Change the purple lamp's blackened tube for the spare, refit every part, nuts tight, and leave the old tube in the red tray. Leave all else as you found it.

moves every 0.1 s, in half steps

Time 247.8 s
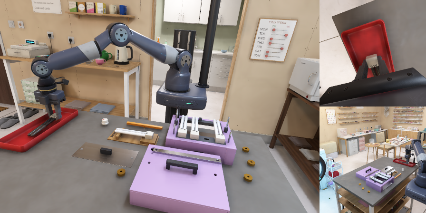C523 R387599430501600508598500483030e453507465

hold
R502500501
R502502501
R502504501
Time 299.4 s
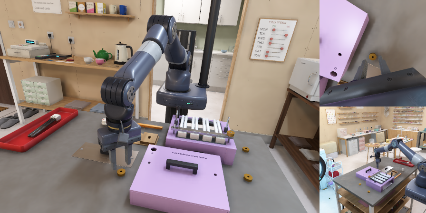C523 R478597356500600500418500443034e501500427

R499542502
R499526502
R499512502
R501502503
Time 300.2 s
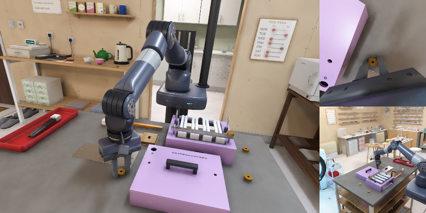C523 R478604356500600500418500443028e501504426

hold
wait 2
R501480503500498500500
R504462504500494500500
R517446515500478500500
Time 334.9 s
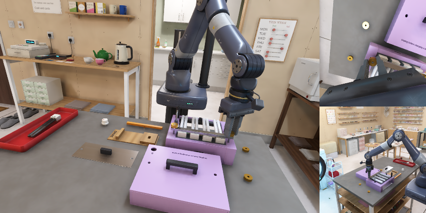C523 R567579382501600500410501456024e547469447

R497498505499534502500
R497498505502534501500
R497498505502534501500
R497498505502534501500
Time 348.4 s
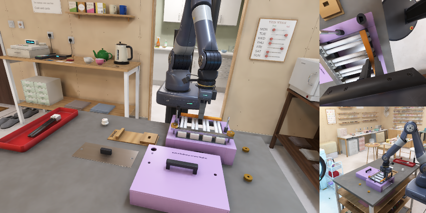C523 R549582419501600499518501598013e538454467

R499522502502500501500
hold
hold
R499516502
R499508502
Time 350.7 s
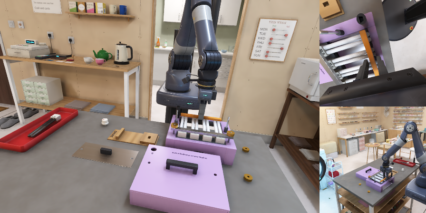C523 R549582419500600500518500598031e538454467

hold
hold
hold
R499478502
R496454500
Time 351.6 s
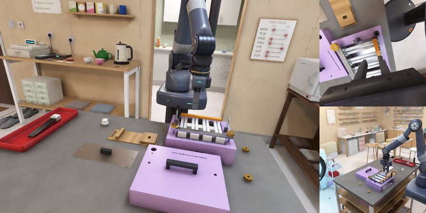C523 R538568414501600499518500598034e533451475

R404486460
R400496458
R398504457
R401506457
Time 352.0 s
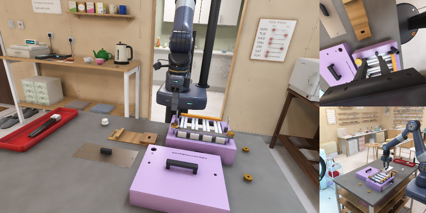C523 R516567405501600500518500598034e525453469

R400510458
R402512459
R405516458
R405516458
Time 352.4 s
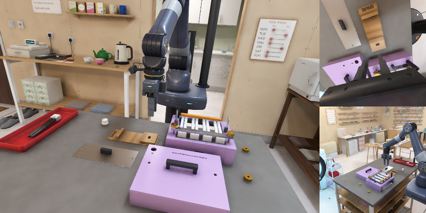C523 R496570395501600500518500598034e515459460

R402518459
R404520460
R405524458
R406524459
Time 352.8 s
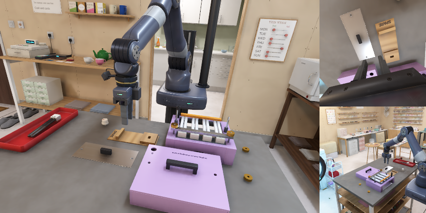C523 R475575386501600500518500598034e504468451

R415524464
R426524469
R448520478
R468514488
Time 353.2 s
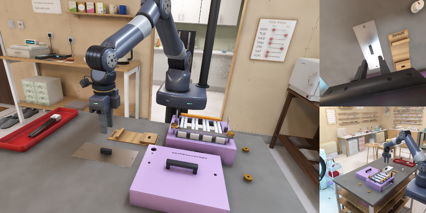C523 R461580380501600500518500598034e495479445

R485508495
hold
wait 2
R501498503
hold
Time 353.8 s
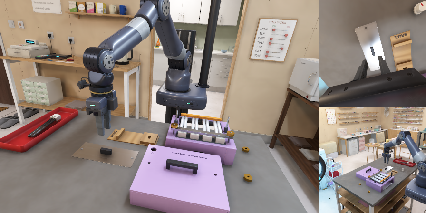C523 R459581379500600500518500598034e494480444

R503496504
hold
hold
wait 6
R501518503
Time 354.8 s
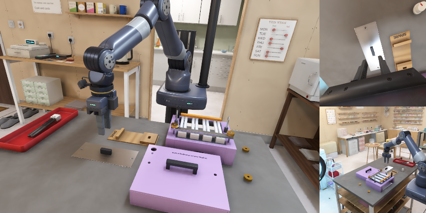C523 R460580379500600500518500598034e494480444

R501538503
R501554503
R502562501
R501566503
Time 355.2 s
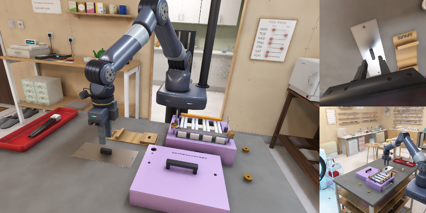C523 R460592379500600500518500598034e492485441

R501560503
R501546503
R501532503
R501516503
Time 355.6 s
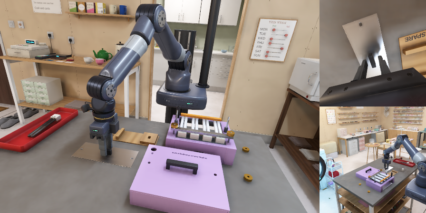C523 R460602379500600500518500598034e491491438

hold
hold
R500498500500500500466
hold
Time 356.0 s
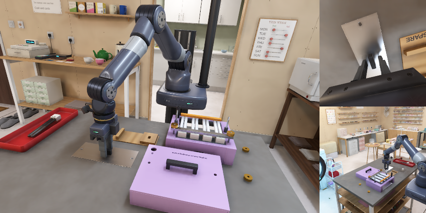C523 R460603379500600500518500598031e491491437

R501498503
hold
hold
hold
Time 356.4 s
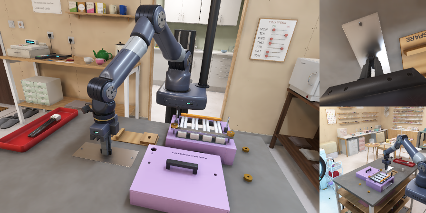C523 R460603379500600500518500598011e491491437

hold
hold
R502476501
R504450502
R519424507
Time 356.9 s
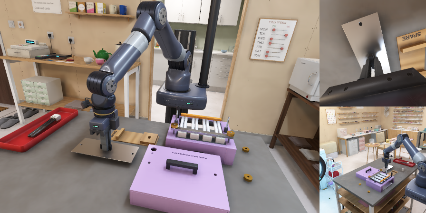C523 R461596380500600500518500598011e492488439

R538412513
R558412518
R573422524
R586434526
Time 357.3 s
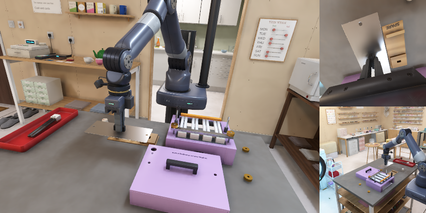C523 R474579384500600499518501598011e500474446

R594442527
R595452530
R596458531
R601464531
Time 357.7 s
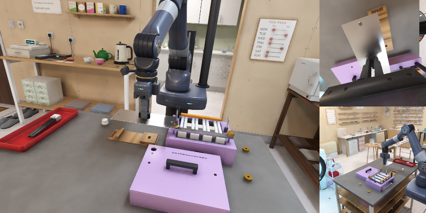C523 R495569390500600499518501598011e512463455

R603468532
R603472532
R603476532
R604482530
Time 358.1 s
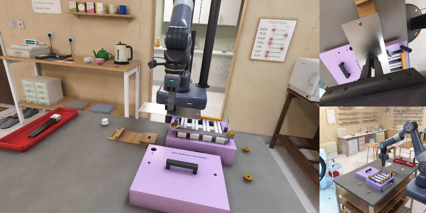C523 R517564397500600499518501598011e523456464

R605484531
R605490531
R599496530
R583506526
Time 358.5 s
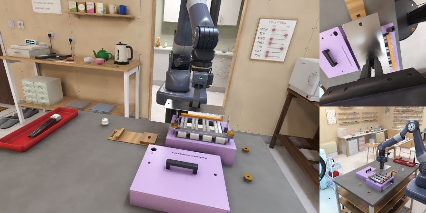C523 R540562403500600500518500598011e532453470

R563514521500500500500
R537522512
R513526505
hold
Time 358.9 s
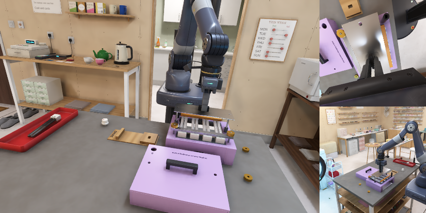C523 R547567405500600500518500598011e535454468

R497504501
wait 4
R497500501
hold
R497498501
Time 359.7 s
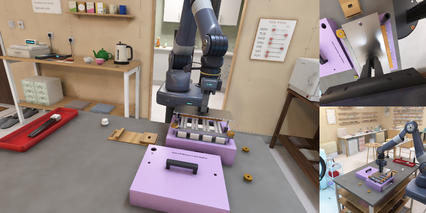C523 R546568405500600500518500598011e535454468

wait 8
R499500502
R498502504
R498506504
R499508502
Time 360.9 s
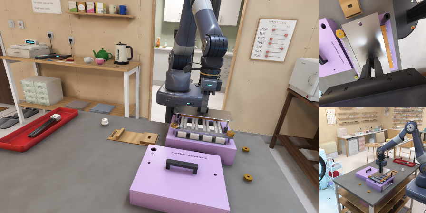C523 R546568405500600500518500598011e535454468

R499510502
R499510502
R499510502
R499510502
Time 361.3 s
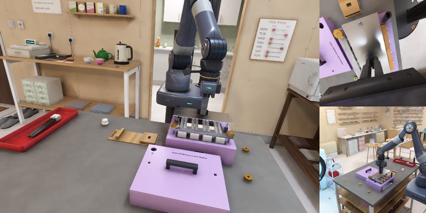C523 R546571405500600500518500598011e536455466

R499508502
R497504501
R497504501
R497504501
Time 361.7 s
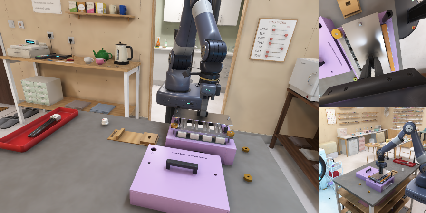C523 R546572405500600500518500598011e536455465

R499504502
R499504502
R499506502
R499508502
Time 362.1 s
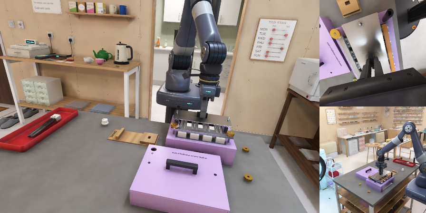C523 R546574405500600500518500598011e536456464

R499510502
R497510501
R497510501
R499510502
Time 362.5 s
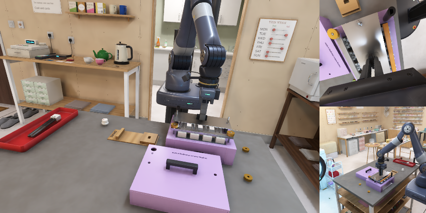C523 R546576405500600500518500598011e536457462

R498510504
R498510504
R499510502
R497510501
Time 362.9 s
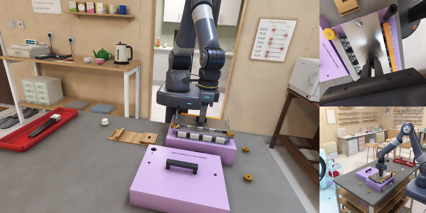C523 R546579405500600500518500598011e537458461

R497510501
R498508504
R498508504
R499498502
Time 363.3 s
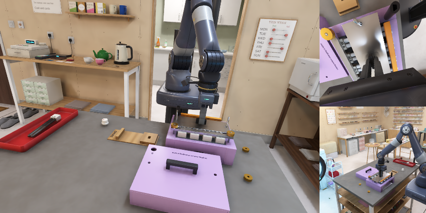C523 R546580405500600499518501598011e537458460

hold
hold
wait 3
R497498501500500500523
hold
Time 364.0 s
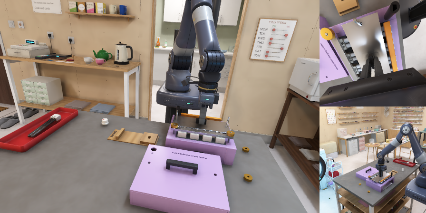C523 R546580405500600500518500598014e537458460

hold
hold
hold
hold
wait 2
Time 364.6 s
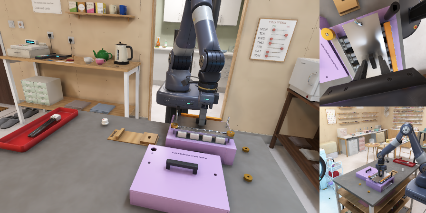C523 R546580405500600500518500598034e537458460

R498480504
R499460502500500500504
R496452494
R489456481
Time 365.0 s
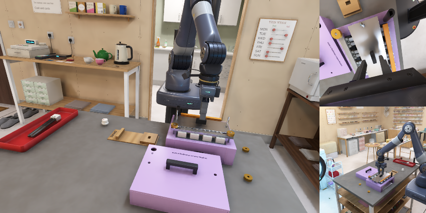C523 R546573404500600500518500598038e536456464

R477468452
R466482426
R458494409
R457498404
